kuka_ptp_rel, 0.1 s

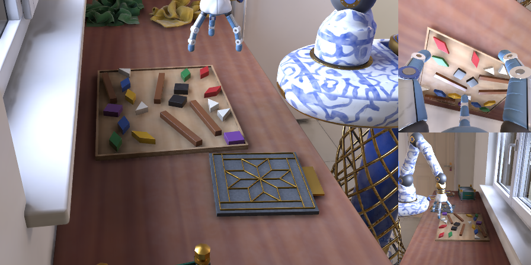R joints 35 19 0 127 0 34 -118, 353 -203 153, 0 0 -100, 11 99 0, 137, tips 0 -77 147, 66 38 147, -66 38 147. Torso joints 566. Base. Camera 640 1050 667, -17 -82 -54, -98 18 3

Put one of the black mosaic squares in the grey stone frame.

PTP_REL {A1 -0.35, A2 0.28, A3 -0.05, A4 0.07, A5 0.09, A6 -0.87, A7 0.74}
GRIP(119.2)
SET_thumb({thumb_x 0.0, thumb_y 3.0, thumb_z 0.2})
SET_index({index_x -2.5, index_y -0.9, index_z 0.3})
SET_middle({middle_x 2.5, middle_y -0.9, middle_z 0.3})
